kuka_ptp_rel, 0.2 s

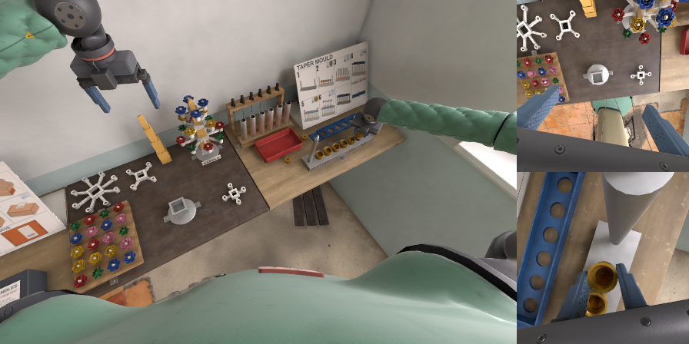R joints 56 64 -86 93 50 -59 81, 754 -554 69, 27 -21 -94, -62 -78 0, 35. L joints 74 60 -68 130 -91 101 -111, 588 251 464, 0 0 -100, 0 -100 0, 110. Torso joints 946. Base. Camera 132 -10 840, 52 -6 -85, -12 -99 0

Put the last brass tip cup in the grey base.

R: PTP_REL {A1 -0.30, A2 -0.12, A3 0.00, A4 -0.27, A5 -0.18, A6 0.31, A7 0.06}
R: GRIP(0.4)
